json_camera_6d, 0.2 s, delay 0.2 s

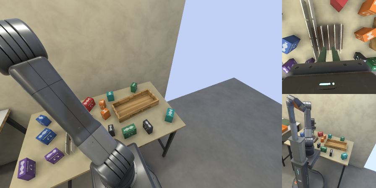R -436 140 741, 0 72 70, 91 -29 30, 18. Base. Camera 769, 0 -72 -70
{"arm": {"position": [-0.436, 0.140, 0.741], "rotation": [-0.414, -0.632, 0.655, 0.910, -0.290, 0.295], "gripper": 0.018}, "base": [0.000, 0.000, 0.000]}

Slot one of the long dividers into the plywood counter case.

{"arm": {"position": [-0.494, 0.193, 0.774], "rotation": [-0.409, -0.635, 0.656, 0.913, -0.282, 0.296], "gripper": 0.018}, "base": [0.000, 0.000, 0.000]}
